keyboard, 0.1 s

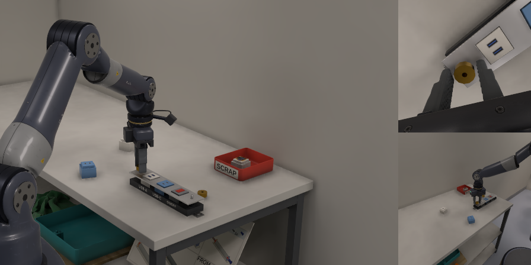R -143 716 1709, 1 100 0, 31 0 -95, 34. Base. Camera 772, 1 34 94, 100 -3 0

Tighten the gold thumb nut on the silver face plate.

> q12
